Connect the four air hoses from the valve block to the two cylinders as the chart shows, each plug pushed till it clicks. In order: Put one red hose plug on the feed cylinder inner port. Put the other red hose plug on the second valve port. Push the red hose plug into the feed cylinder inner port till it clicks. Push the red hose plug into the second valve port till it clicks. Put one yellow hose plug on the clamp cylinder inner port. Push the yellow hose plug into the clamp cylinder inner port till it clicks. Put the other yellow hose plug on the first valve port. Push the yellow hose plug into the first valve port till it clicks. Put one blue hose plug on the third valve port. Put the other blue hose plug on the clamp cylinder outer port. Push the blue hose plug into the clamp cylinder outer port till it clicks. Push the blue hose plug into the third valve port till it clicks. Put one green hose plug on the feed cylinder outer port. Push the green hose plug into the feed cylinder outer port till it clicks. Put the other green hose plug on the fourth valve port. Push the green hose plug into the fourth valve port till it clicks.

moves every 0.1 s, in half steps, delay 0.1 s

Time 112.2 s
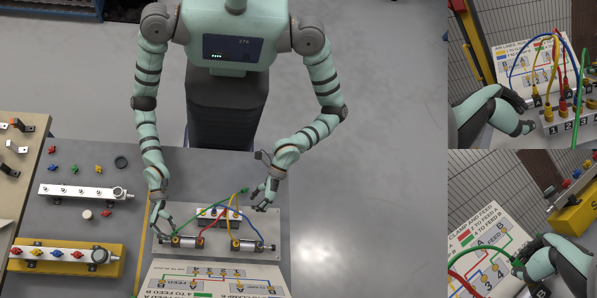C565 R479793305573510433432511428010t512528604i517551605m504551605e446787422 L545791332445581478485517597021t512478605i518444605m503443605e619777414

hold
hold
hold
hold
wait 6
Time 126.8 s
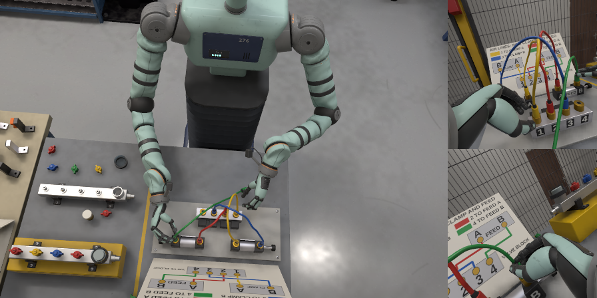C565 R480797303572524435432504427006t517529604i517546605m504550605e444784419 L538791333445581478485517597021t512478605i518444605m503443605e613779413

R502506502
R502500502t497511496i500493497m500497499
R502496502t497501499i500502499m500502500
R500494502t497494500i500509500m500506500
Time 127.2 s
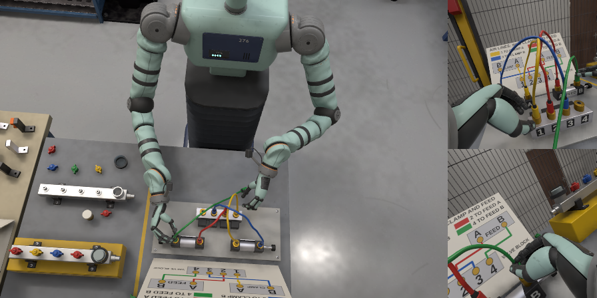C565 R480796303572524435432504427007t516529604i517546605m504550605e444785419 L538791333445581478485516597021t512478605i518444605m503443605e613780413

R498494506t497493500i500510500m500506500
R491492511t496493500i500509500m500505500
R483486519i500504500m500502500
R474484526t499499500i500501500
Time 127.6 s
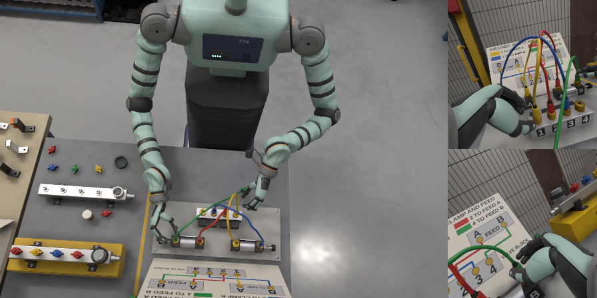C565 R479795304572525435432505427021t513522604i518556605m503556605e441785421 L538791333445581478484516597021t512478605i518444605m503443605e613780413

R468482532
R466482534
R478488523
hold
